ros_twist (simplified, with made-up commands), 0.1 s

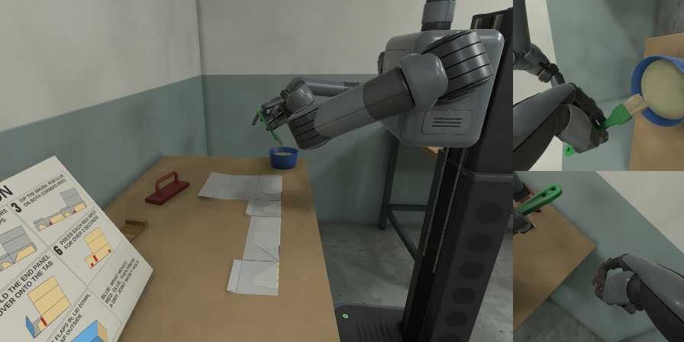R 503 -512 132, 18 2 -98, 97 14 18, 0, tips 35 77 94, 30 110 121, 6 40 65, -13 37 59. L 472 -345 161, 76 -16 -63, 20 98 0, 8, tips 17 -34 123, 24 -57 125, 6 -58 124, -14 -43 56. Base. Camera 358 841 440, 13 -92 -37, -99 -14 -1

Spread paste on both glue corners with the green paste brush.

right_twist: {linear: {x: -0.006, y: -0.008, z: -0.003}, angular: {x: 0.00, y: 0.00, z: 0.00}}
right_gripper: {position: 0.000}
right_thumb: {thumb_x: 0.000, thumb_y: 0.000, thumb_z: 0.000}
right_index: {index_x: 0.000, index_y: 0.000, index_z: 0.000}
right_middle: {middle_x: 0.000, middle_y: 0.000, middle_z: 0.000}
right_ring: {ring_x: 0.000, ring_y: 0.000, ring_z: 0.000}
left_twist: {linear: {x: -0.068, y: -0.041, z: -0.162}, angular: {x: 0.00, y: 0.00, z: 0.00}}
left_gripper: {position: 0.000}
left_thumb: {thumb_x: 0.000, thumb_y: 0.000, thumb_z: 0.000}
left_index: {index_x: 0.000, index_y: 0.000, index_z: 0.000}
left_middle: {middle_x: 0.000, middle_y: 0.000, middle_z: 0.000}
left_ring: {ring_x: 0.000, ring_y: 0.000, ring_z: 0.000}
cmd_vel: {linear: {x: 0.000, y: 0.000}, angular: {z: 0.00}}
